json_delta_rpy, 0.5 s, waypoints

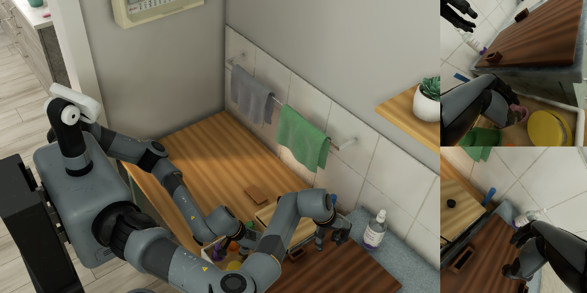R 581 -408 249, -17 -19 -97, 98 -4 -17, 47, tips 17 15 124, 26 78 125, 6 79 124, -13 40 66. L 439 -249 78, 2 5 -100, -81 59 1, 12, tips 17 -29 123, 24 -57 124, 6 -58 124, -14 -42 57. Base. Camera -88 -843 1354, 40 59 -70, 83 -56 0

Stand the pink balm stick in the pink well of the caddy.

{"right": {"position": {"x": -0.1, "y": 0.1, "z": 0.1}, "thumb": {"thumb_x": -0.1, "thumb_y": 0.1, "thumb_z": 0.0}, "index": {"index_x": -0.1, "index_y": 0.1, "index_z": 0.0}, "middle": {"middle_x": 0.0, "middle_y": 0.1, "middle_z": 0.0}, "ring": {"ring_x": -0.2, "ring_y": 0.2, "ring_z": -0.5}}, "left": {"position": {"x": -0.3, "y": 1.5, "z": -2.8}, "grip": 0.19, "thumb": {"thumb_x": -0.1, "thumb_y": 3.9, "thumb_z": 0.1}, "index": {"index_x": 0.1, "index_y": -4.2, "index_z": 0.3}, "middle": {"middle_x": 0.0, "middle_y": -3.6, "middle_z": 0.2}, "ring": {"ring_x": 0.1, "ring_y": 0.3, "ring_z": 0.3}}}
